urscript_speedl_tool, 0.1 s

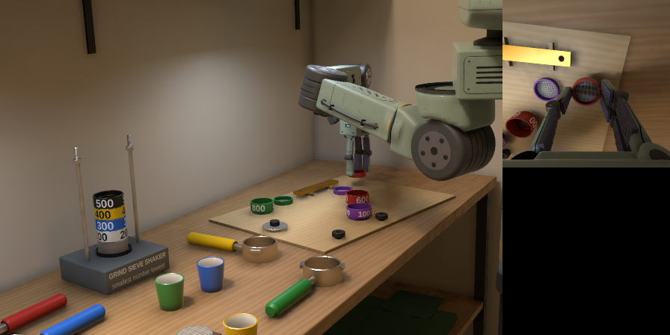R 264 450 1847, -1 100 0, 64 1 77, 49. Base. Camera 509, -1 23 97, 100 5 0

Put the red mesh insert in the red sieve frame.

speedl(in_tool([-0.111, -0.189, -0.044, 0.00, 0.00, 0.00]), a=5)
rq_move(167)
set_base([0.000, 0.000, 0.00])
